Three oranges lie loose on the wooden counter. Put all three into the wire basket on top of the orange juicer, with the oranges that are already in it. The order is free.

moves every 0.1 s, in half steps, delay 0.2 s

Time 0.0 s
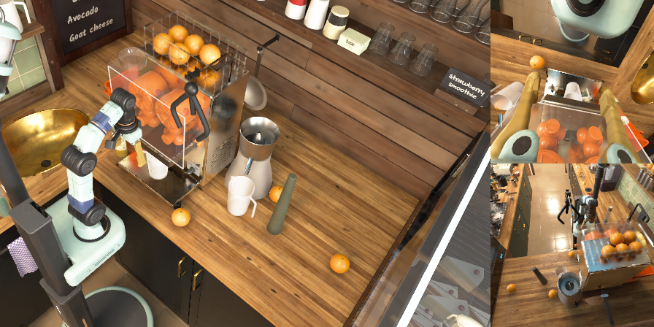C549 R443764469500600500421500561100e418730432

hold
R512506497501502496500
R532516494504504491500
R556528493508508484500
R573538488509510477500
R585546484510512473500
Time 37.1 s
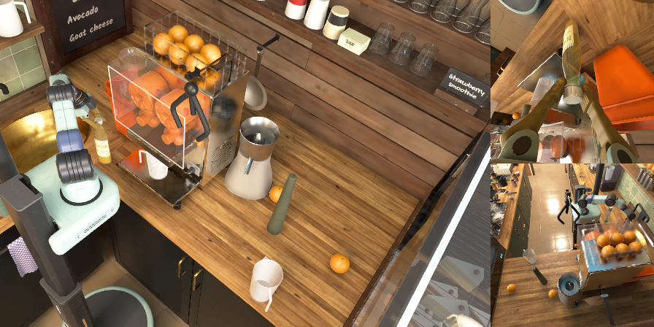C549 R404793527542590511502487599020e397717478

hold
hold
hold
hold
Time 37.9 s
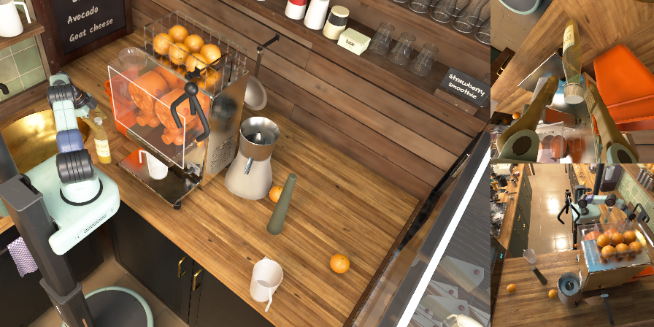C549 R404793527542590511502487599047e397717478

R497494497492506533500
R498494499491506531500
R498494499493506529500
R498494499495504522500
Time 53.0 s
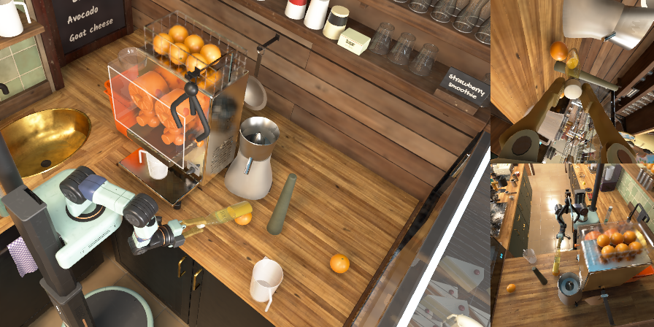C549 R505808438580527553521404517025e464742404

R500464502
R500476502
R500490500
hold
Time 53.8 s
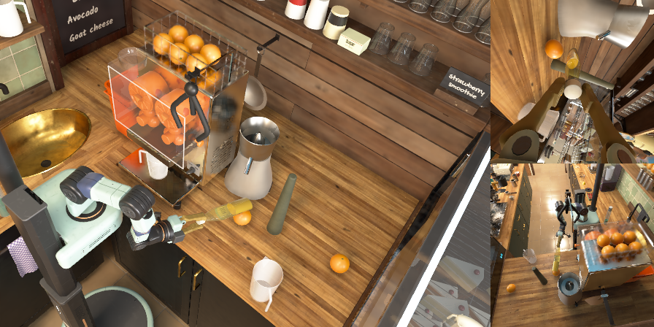C549 R506802438580528553522404518025e461735405

R562474433501528498500
R578468438501532496500
R589464452501532494500
R598462472502530491500
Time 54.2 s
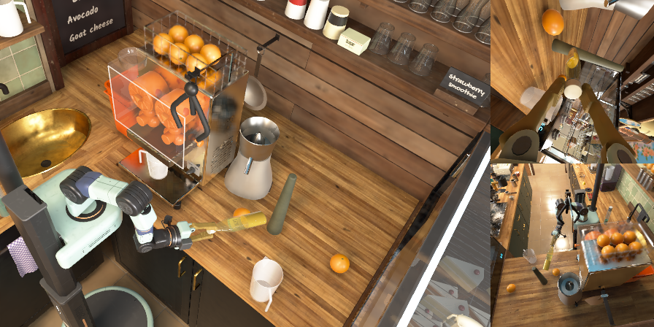C549 R517798426587529539526404514025e460731405

R600460490504526491500
R601456502503524489500
R599452509503524489500
R598448513503526487500
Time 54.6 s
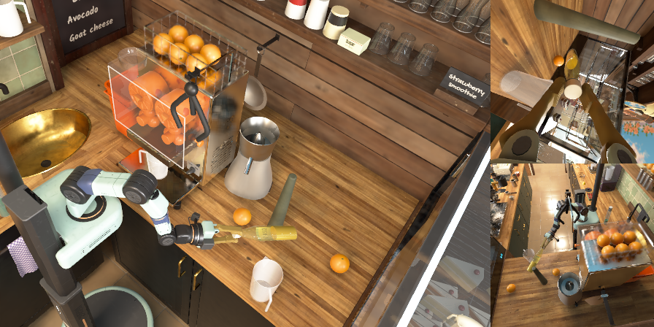C549 R538791421594526521525403508025e462729413

R594444514503526487500
R588442516503524487500
R580440516503522485500
R569442512501518485500
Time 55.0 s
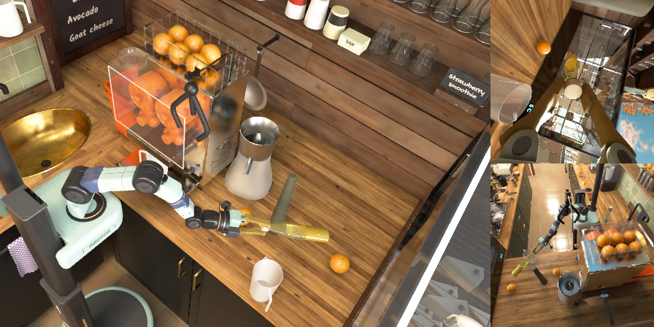C549 R559781423598520503520402503025e466731423

R560442508501514487500
R550444502502508489500
R543446498502504489500
R532452494500500490500
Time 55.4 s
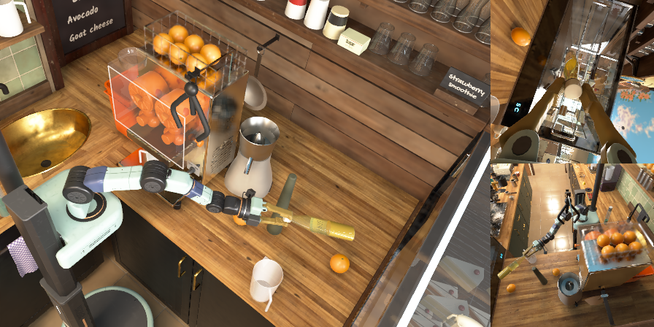C549 R573769425599513491513401499025e469737429

R523458492498498490500
R515466492498498492500
R509474494500498492500
hold
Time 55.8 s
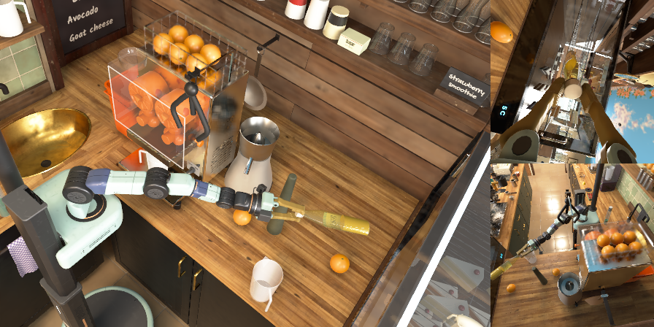C549 R580760424599509492509400499025e471745429

hold
hold
R500496500
hold
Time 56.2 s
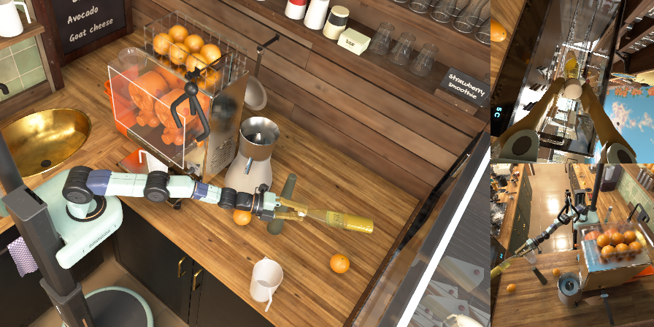C549 R580758423599507492507400499025e471747428

hold
R498498500
R498502500e500506500
R498510500497500497500e500518500
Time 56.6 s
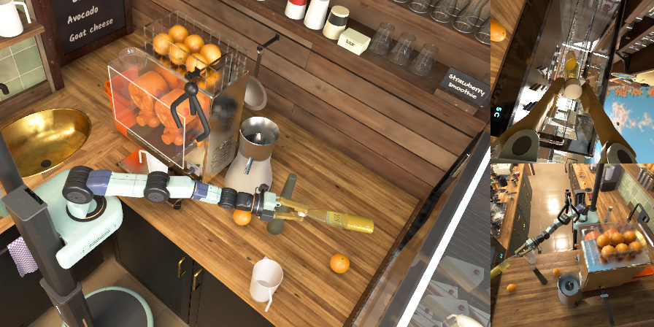C549 R581758423599507492507400499025e471748428

R498522500e500530500
R500532502500500498500e500540500
R500540502e500542500
R498542500e500540502
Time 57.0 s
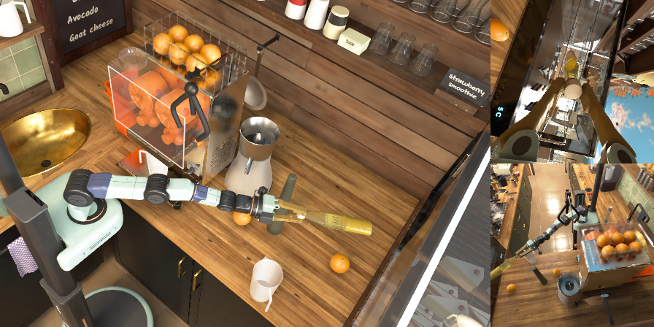C549 R580762423599507492507400500025e471751428

R498542500e500544500
R498540500e500548500
R498542500e500550500
R500540500e500550500
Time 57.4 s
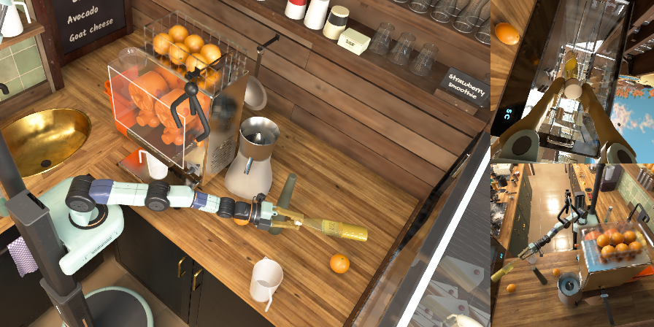C549 R580772423599508492508400500025e471759428

R500534500e500542500
R500528500e498536500
R498528500e500532500
R498530500e500536500
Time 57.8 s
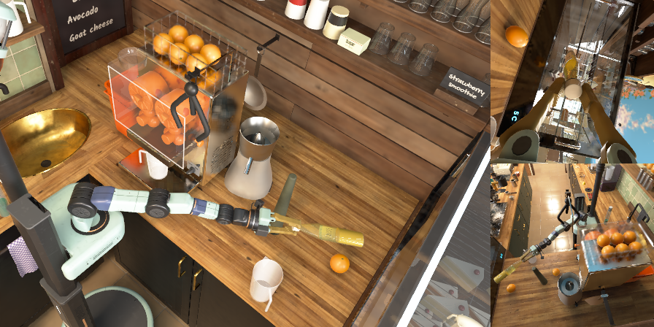C549 R581780423599508492508400500025e471768428

R498534500e500540500
R498538500e500544500
R500540500e500548500
R500534500e500544500
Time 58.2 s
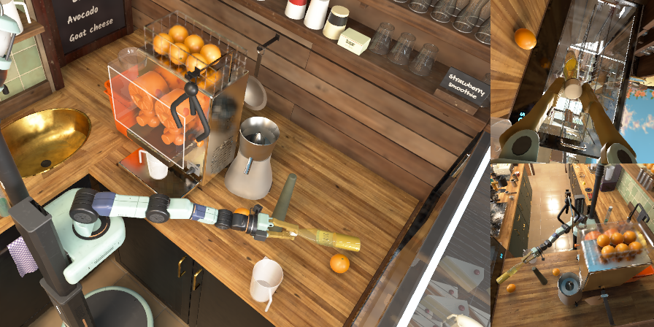C549 R580788423599508492508400500025e471775428

R498532500e500538502
R498538500e500544502
R499540502e500548502
R500544502e500550500
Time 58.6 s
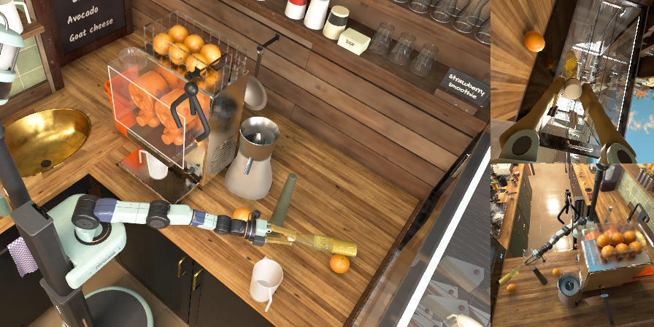C549 R580796423599508492508400500025e471784428

R500530500e500538500
R500526500e498534500
R498526500e500532500
R498530500e500536500
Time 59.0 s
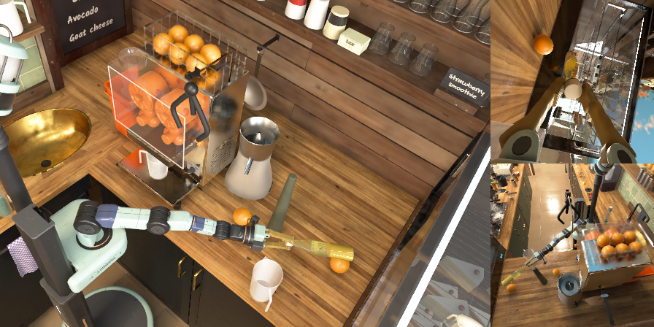C549 R581804423599508492508400500025e471792428

R498532500e500540500
R500530500e500542500
R500522500e500536500
R498510500e500520502
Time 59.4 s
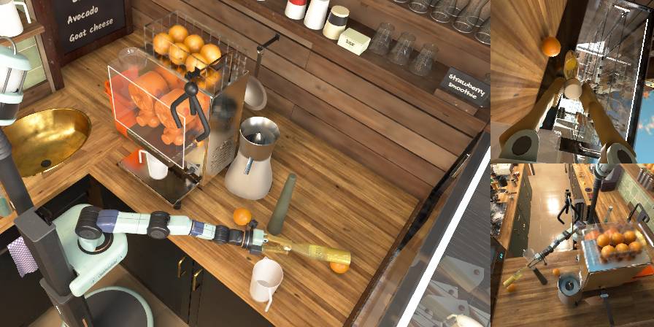C549 R580812423599508492508400500025e471799428

hold
hold
R500498502
hold
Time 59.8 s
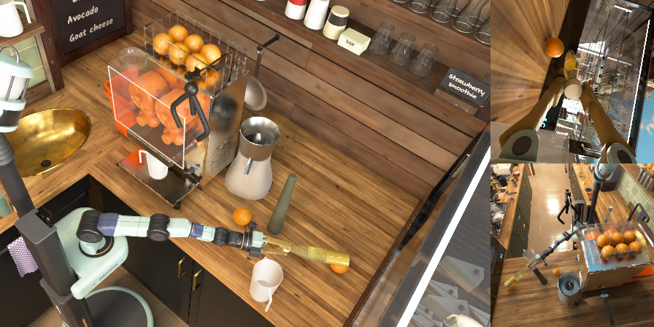C549 R580814423599508492508400500025e471803428

hold
R500512502500496492500
R499526506499490488500
R499538506500490492500
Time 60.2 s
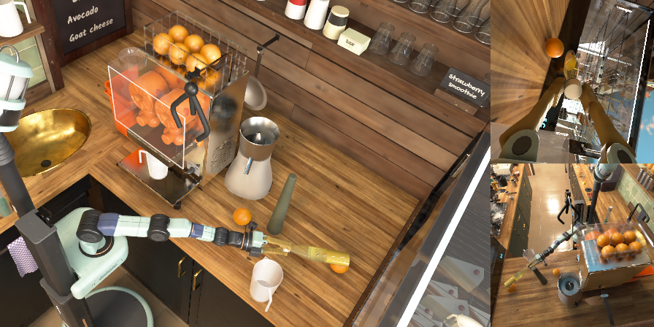C549 R581814423599507493507400500025e471804428

R499538502
R498524500
R498514500501502504500
R496506501
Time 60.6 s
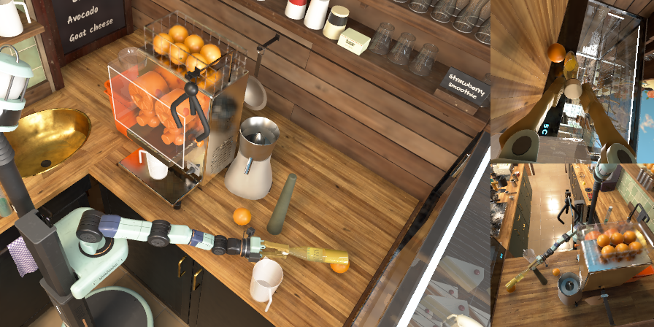C549 R580821424600501498501400500025e471810427

R488504501
R475504500
R467502500
R465502500
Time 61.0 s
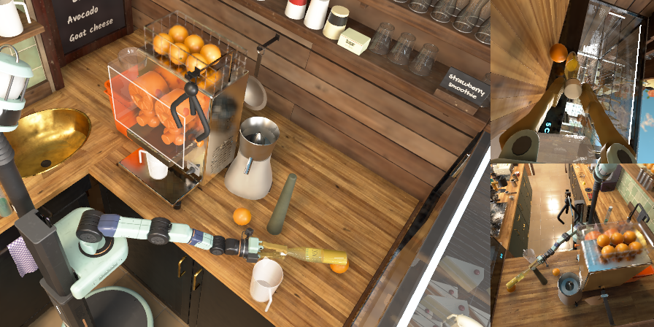C549 R579822424600501497501400500025e471807427

R467502502
R473504500
R482500500
R492486500
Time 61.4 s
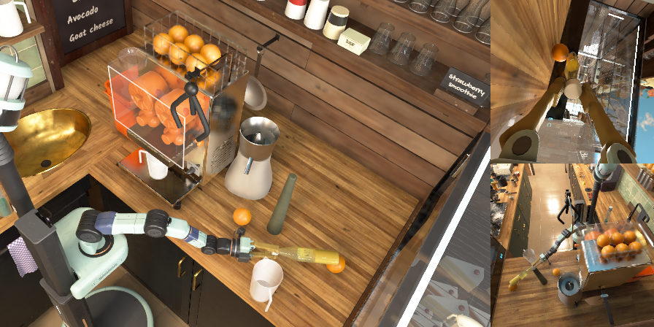C549 R571823424600502497502400500025e469796427

R498472500
R500460500
R502456501
R514456505500504492500
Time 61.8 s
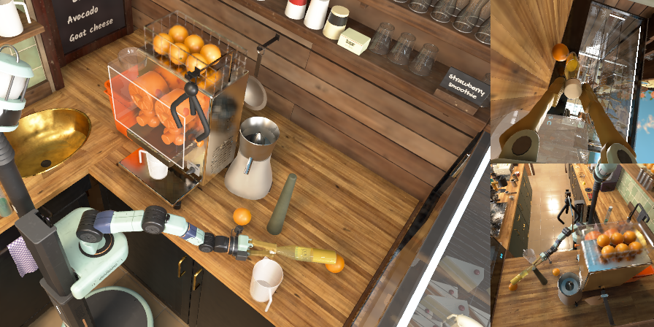C549 R570820424600505497505400500025e467791427

R528460512500508490500
R536474514500510492500
R537484509501508496500
R530492505500502498500
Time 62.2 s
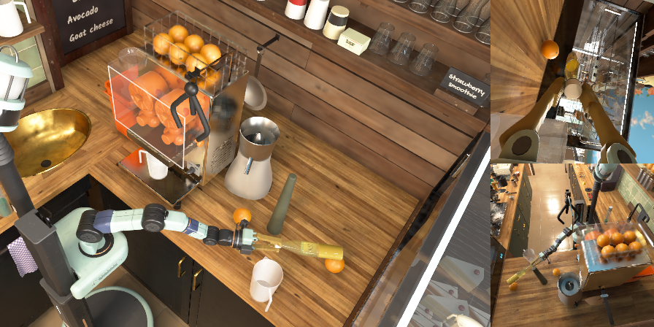C549 R574812426600502493502400500025e467790429

R521496501500498500500
R514508497500496502500
R509518496499496504500
R503514497
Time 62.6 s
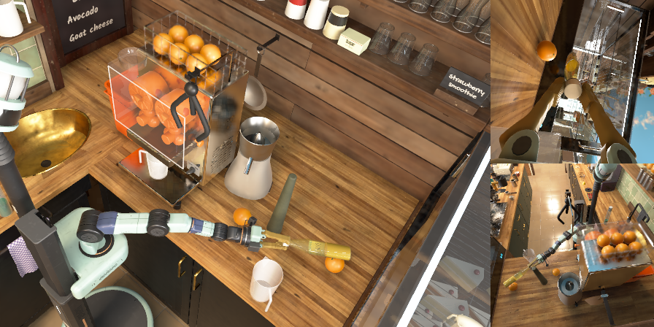C549 R580811427600504492504400499025e470799430

hold
R498498500
hold
hold
